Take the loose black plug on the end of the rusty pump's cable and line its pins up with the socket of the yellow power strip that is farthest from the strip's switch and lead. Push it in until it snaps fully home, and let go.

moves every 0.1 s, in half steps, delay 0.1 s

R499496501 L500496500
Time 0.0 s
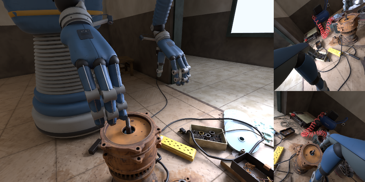C524 R475547343500600500549500413153t526483696i537667699m507668700r478668694e405388345 L544568445500600500452500588154t526517696i537333698m507332700r478331694e542407432

Li499500500m500503500
Li496500500m500531498r500517502
Li493500499m501569477r500566490
Li492500499m503585440r502593454
Li494500499m503561433r504578417
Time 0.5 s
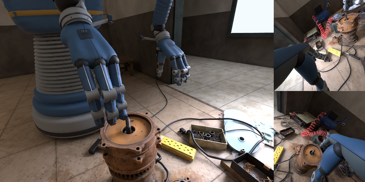C524 R475547343500600500549500413153t526483696i537667699m507668700r478668694e405388345 L544568445500600500452500588131t526517696i531334698m508387686r478379691e542407431

Lm503526453r504535427
Lm501506482
Lm500502490r500500489
Lm500500493
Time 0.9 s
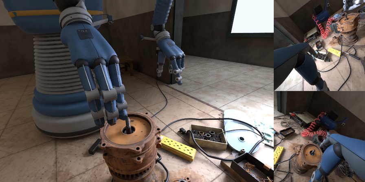C524 R475547343500600500549500413153t526483696i537667699m507668700r478668694e405388345 L544568445500600500452500587110t527518696i527334697m511430626r482435608e542407431

hold
hold
Ri501500500m501500500r500487502
Ri503500500m502500500r500441493
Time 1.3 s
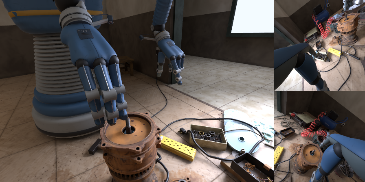C524 R475547343500600500549500413153t526483696i537667699m507668700r478668694e405388345 L544568445500600500452500588110t527518696i527334697m511430620r481435607e543407432

Ri504500500m503500500r502402452
Rm503500500r503418421
Rr503461430
Rr502495462
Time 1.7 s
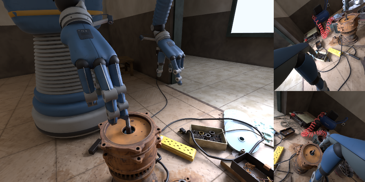C524 R475547343500600500548500413153t526483696i541667699m510668700r480570647e405388345 L544568445500600500452500588110t527518696i527334697m511430620r481435607e542407432

Rr501500487
Rr500500494
Rr500500497
R499492501t500506502i501490501m500493500 L499500496500502500500t500494502i499515503
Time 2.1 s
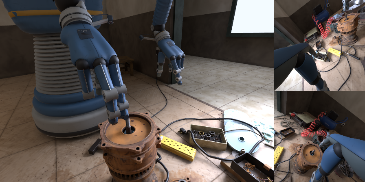C524 R475547343500600500548500413153t526482696i541667699m511668700r482564608e405388345 L544568445500600500452500588110t527518696i527334697m511430620r481435607e542407432

R494476506500498497500t500511502i501484501m500488500 L503508483500506500500t500488502i499520503
R490450513497494494500t500511501i500486500m500488500 L507520465500514500500i500517501
R481418524497488491500t500512500i500489500m500488500 L515536435500522497500t500488500i500511500
R478396532496484487500t500510500i500488500m500488500 L521548413500530497500t500490500i500510500
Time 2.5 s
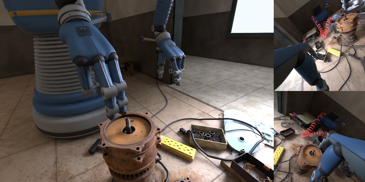C524 R475544344501600500549499413135t527493698i542651700m511657700r482565607e405386344 L544570443500600500454500589090t527507698i526353700m511430620r481436607e542408431

R474388536496480484500t500512500i500487500m500488500e459422467 L524558396500536497500t500490500i500512500
R473396535496476482500t500512500i500488500m500488500e448434461 L525562391500538497500t500489500i500511500e475526486
R471416531496470479500t500511500i500488500m500488500e440458458 L527564390500540497500t500490500i500511500e459548487
R471434528493464476500t500510500i500488500m500488500e433480457 L528566394499536496500t500490500i500512500
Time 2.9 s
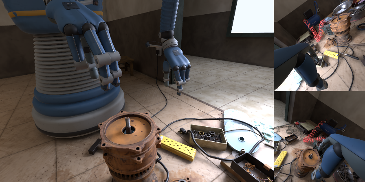C524 R472526349512599496559490420102t527509698i542635700m511640700r482565607e397372337 L548581426499600501474499597067t527492698i526368700m511430620r481436607e536414428

R471448525493462473500t500510500i500488500m500488500e424498454 L522572408499530496500t500490500i500512500
R471456525495460472500t500510500i500488500m500488500 L518580424497522494500t499490500i500512500
R470458524493460470500t500510500i500488500m500488500 L512588444497516494500t500490500i501511500
R470458524495460469500t500510500i500488500m500488500 L509584458t500490500i500506500
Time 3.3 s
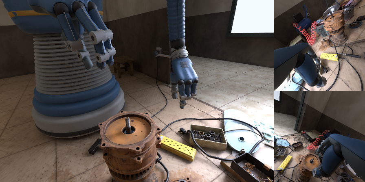C524 R468517353527596495572476435074t527521698i542619700m511624700r482565607e385371330 L552594411500600502491498600048t526480698i527382700m511430620r481436607e529426430

R470458524495460469500t500510500i500489500m500488500 L506568472496506496500t500490500i500504500
R470458521493460467500t500510500i500495500m500488500 L503546483t500489500
R470458521492460469500t500511500i500496500m500495500 Lt500498499i500504499
R470458521492460469500t500511500m500495500 L500508497t501492498i501509498m500500497r500500497
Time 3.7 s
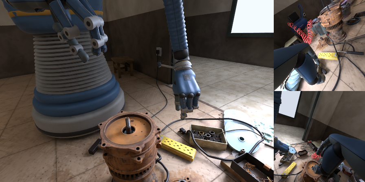C524 R465510356543590498579461454049t527533698i542607700m511609700r482565607e372373325 L553605406500600501496499600033t526467698i527387700m511430620r481435607e526437435

R470460521493462470500t500501500i500498500m500498500 L500500500t500497500i500501500m500499500r501500500
R470460521495460469500t500507498i499495499m500493498r500500497 Lt500492500i500504500m500500498r500500498
R471460519495460469500t500501500i500499500m500499500r500500499 Lt501489499i501508499m500500495r500500496
R473460518492460469500t500508498i500498499m500498499r500500498 Lt500499500i500497500m500500501r500500501
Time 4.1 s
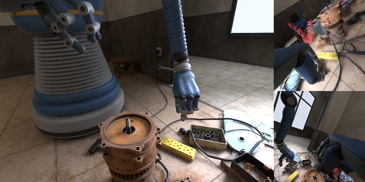C524 R462503360558582504579445473036t527542697i541603699m511604699r482565605e362375322 L553606406501600500495500600024t527461698i528392699m511430618r482435605e526437436

R473462518492460469500t499499501i500503501m500503501r500500502 Li499494501r500500503
R474466517493464473500t500501500i500501500m501500500r500500501
R479472512496470479500t500504500i500498500m500498500r500500497
R484480510497480486500t500501500i500501500m500501500r500500501 Lm500500501
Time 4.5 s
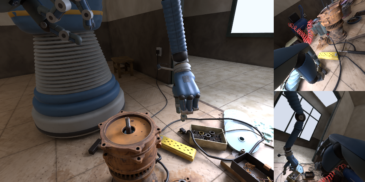C524 R458497363568572514573432493035t526543698i541605700m511605699r482565606e357376321 L553606406501600500495500600026t527461698i528388700m511430619r482435606e526437436

R491488506499488490500r500500501
hold
R497496503
hold
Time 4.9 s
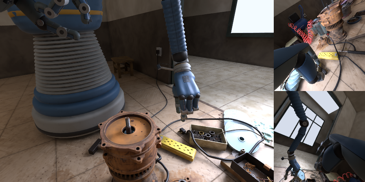C524 R457495364571568518569428499035t526545698i541606700m511606699r482565606e357376321 L553606406501600500495500600027t527462698i527388700m511430620r482435607e526437436

hold
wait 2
R497496500 L499494501
R497494500 L499492501
hold
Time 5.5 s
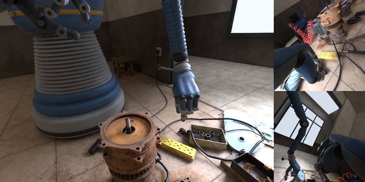C524 R457495364571568518569428499035t526544698i541606700m511606699r482565606e357376321 L553606406501600500495500600027t527462698i527388700m511430620r482435607e526437436

hold
hold
R499498501
R499506501e500510500 L500504500e499512501
R499520501e500526500 L500518500e499528501
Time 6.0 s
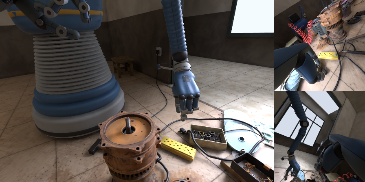C524 R457494364571568518569428499035t526544698i541606700m511606699r482565606e357376321 L553606406501600500495500600027t527462698i527388700m511430620r482435607e526437435

R499538501e500542500 L499536501e499544501
R499546501e500552500 L499546501e499554501
R497544500e501550501 L499544501e499552501
R497530500e500538500 L500528500
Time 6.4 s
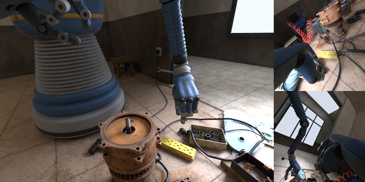C524 R457499364571568518570428499035t526544698i541606700m511606699r482565606e357381321 L553611406501600500495500600027t527462698i527388700m511430620r482435607e526442435

hold
hold
hold
hold
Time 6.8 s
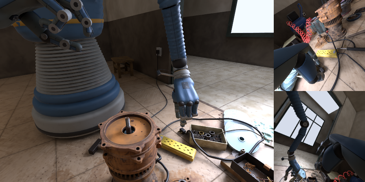C524 R457503364571568518569428499035t526544698i541606700m511606699r482565606e356385321 L553615406501600500495500600027t527462698i527388700m511430620r482435607e526446435

R499498501 L499508496500500497500
L500522492500502494500
L502544484500502489500
L504558482500502486500
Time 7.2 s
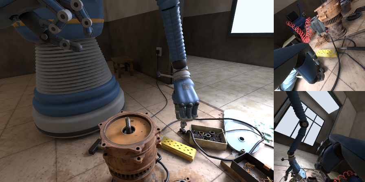C524 R457503364571568518569428499035t526544698i541606700m511606699r482565606e356385321 L554618405503600500496500600027t527462698i527388700m511430620r482435607e524449437

L504560482
L503554486499500490500
L501540493
L500526497
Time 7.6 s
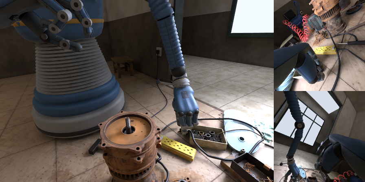C524 R457503364571568518569428499035t526544698i541606700m511606699r482565606e356385321 L555628403508600501497499600027t527462698i527388700m511430620r482435607e519460444

hold
L500504500
hold
hold
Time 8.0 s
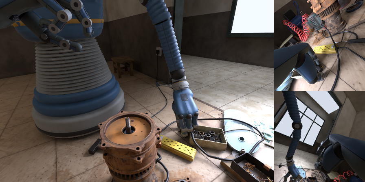C524 R457503364571568518569428499035t526544698i541606700m511606699r482565606e356385321 L555630402509600500496500600026t527462698i528389700m511430620r482435607e517463447

hold
Li499498500
Lt500496500i500505500
hold
hold
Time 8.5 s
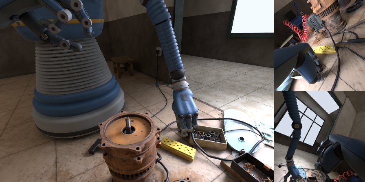C524 R457503364571568518569428499035t526544698i541606700m511606699r482565606e356385321 L555630402509600500497501600026t527462698i528390700m511430620r482435607e517463447

Lt500496500i501506500
Li501506500
Lt500497500i501507499
Lt500496500i501508499
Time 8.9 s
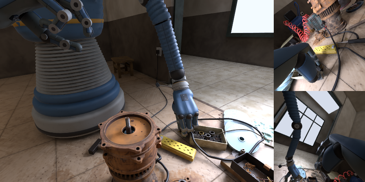C524 R457503364571568518569428499035t526544698i541606700m511606699r482565606e356385321 L555630401509600499496501600018t527456698i528394701m511430620r482435607e517463447

hold
Lt500496499m500500499r500500499
Lt501487497i502515496m500500495r500500496
Lt502477493i504525492m500501495r500500495
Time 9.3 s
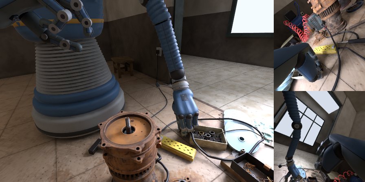C524 R457503364571568518569428499035t526544698i541606700m511606699r482565606e356385321 L555630402509600499496501600015t527454698i529397701m511430619r482435606e517463447

Lt502475493i504527491m500501495r500500495
Lt502474493i504527491m500500495r500500495
Lm500500495r500500495
Li504527491m500500495r500499495
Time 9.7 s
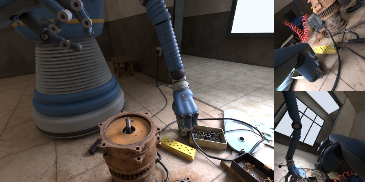C524 R457503364571568518569428499035t526544698i541606700m511606699r482565606e356385321 L555630402509600499496501600012t525453697i529398700m511430611r482435598e517463447

Li504528491m500500495r500499496
Lm500500495r500499496
Lm500500495r500499496
hold
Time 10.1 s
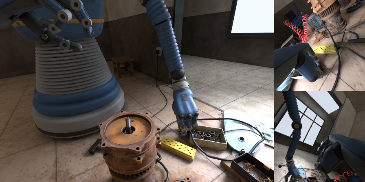C524 R457503364571568518569428499035t526544698i541606700m511606699r482565606e356385321 L555630402509600499496501600012t525453698i528399700m511430605r482434593e517463447

Lm500499497r500498498
hold
Lm500498498r499498499
hold
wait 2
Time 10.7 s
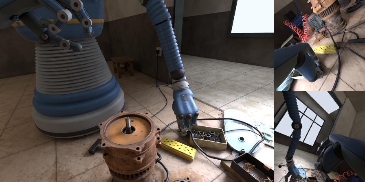C524 R457503364571568518569428499035t526544698i541606700m511606699r482565606e356385321 L555630402509600499496501600013t525453698i528399700m511428601r481431590e517463447

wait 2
L497494506
L496486507
L496472507
L497456503
L497432500501498501500
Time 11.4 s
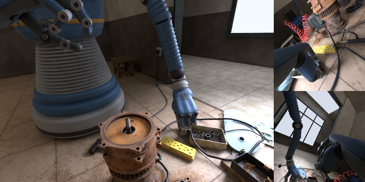C524 R457504364571568518569428499035t526544698i541606700m511606699r482565606e356385321 L555628403510600500496501600014t525453698i528399700m511428601r481431590e519459443

L497410503501496504500
L497386503501494507500
L497368503503494509500
L497360503501492510500
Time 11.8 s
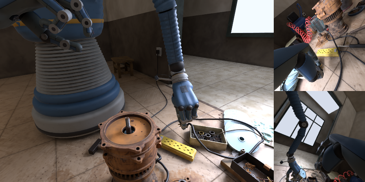C524 R457504364571568518569428499035t526544698i541606700m511606699r482565606e356385321 L555614403509600499493502600014t525453698i528399700m511428601r481431590e525442431

L496354501503492511500
L494354503503492511500
R501496501 L491356503501492513500
R514498506 L479362501501490513500
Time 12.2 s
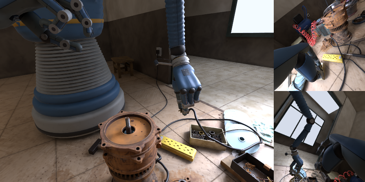C524 R457504364571568518569428499035t526544698i541606700m511606699r482565606e356385321 L554591404506600499488502599013t525453698i528399700m511428601r481431590e531419421

R534500512 L459372498501490513500
R565502523 L434382495500488511500
R593504532 L417390492498488513500e488396465
R613504541 L405394492498488513500e481404466
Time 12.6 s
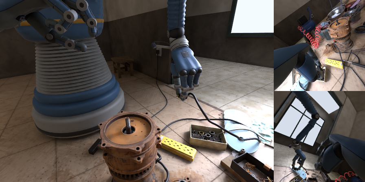C524 R463504366571568519569428499035t526544698i541606700m511606699r482565606e362387322 L548572404501600499482501598013t525453698i528399700m511428601r481431590e532400416

R624506544499502501500 L401396493498488513500e478406469
R627504544 L397396492498488513500e475408471
R621504544499502501500 L397396492498488513500
R600502537 L397396492498488513500
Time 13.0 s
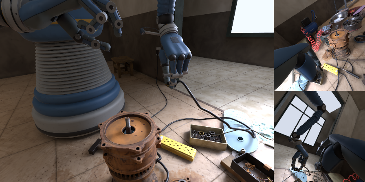C524 R481506372571568519570428499035t526544698i541606700m511606699r482565606e373390325 L534557403497600497475502597013t525453698i528399700m511428601r481431590e529389412

R575500528 L397396492497488511500
R544498516 L398398493497488511500
L397398492497488511500
L400398492497488511500
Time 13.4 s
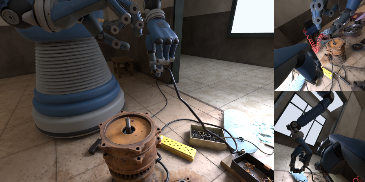C524 R495506377570569519570429499035t526544698i541606700m511606699r482565606e382393330 L518541401492600495467502595013t524453698i528399700m511428601r481431590e524375408

L404402493497490511500
L419420495497492511500
L439440495
L463464497
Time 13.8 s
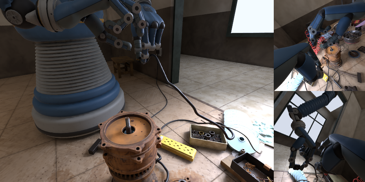C524 R496506377571569518570428499035t526544698i541606700m511606699r482565606e383393330 L501525400487599493460501592013t524453698i528399700m511428601r481431590e518360406

L480480497499498504500
hold
hold
hold
